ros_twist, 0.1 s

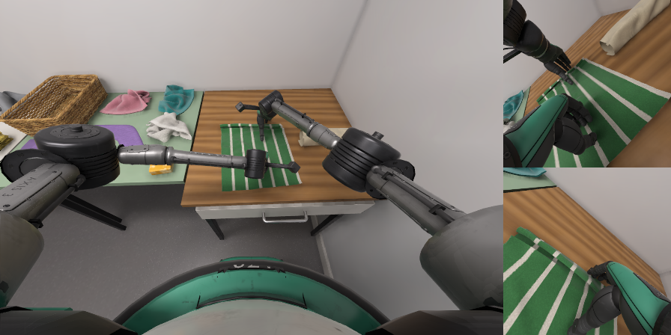R 676 -44 821, -6 0 -100, 100 3 -6, 96, tips 15 -12 123, 21 106 124, 4 106 125, -13 107 122, -27 101 104. L 451 -37 816, 0 -1 -100, -99 11 0, 20, tips 15 -30 124, 21 -64 125, 4 -64 125, -12 -65 121, -28 -66 109. Base. Head 0 52. Camera 104 0 1349, 57 0 -82, 0 -100 0

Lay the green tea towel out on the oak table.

right_twist: {linear: {x: 0.001, y: -0.001, z: -0.008}, angular: {x: 0.00, y: 0.00, z: 0.00}}
right_gripper: {position: 0.096}
right_thumb: {thumb_x: 0.000, thumb_y: 0.000, thumb_z: 0.000}
right_index: {index_x: 0.000, index_y: 0.000, index_z: 0.000}
right_middle: {middle_x: 0.000, middle_y: 0.000, middle_z: 0.000}
right_ring: {ring_x: 0.000, ring_y: 0.000, ring_z: 0.000}
right_little: {little_x: 0.000, little_y: 0.000, little_z: 0.000}
left_twist: {linear: {x: 0.001, y: 0.004, z: -0.008}, angular: {x: 0.00, y: 0.00, z: 0.00}}
left_gripper: {position: 0.020}
left_thumb: {thumb_x: 0.000, thumb_y: 0.000, thumb_z: 0.000}
left_index: {index_x: 0.000, index_y: 0.000, index_z: 0.000}
left_middle: {middle_x: 0.000, middle_y: 0.000, middle_z: 0.000}
left_ring: {ring_x: 0.000, ring_y: 0.000, ring_z: 0.000}
left_little: {little_x: 0.000, little_y: 0.000, little_z: 0.000}
cmd_vel: {linear: {x: 0.000, y: 0.000}, angular: {z: 0.00}}
head: {pan: 0.00, tilt: 0.00}
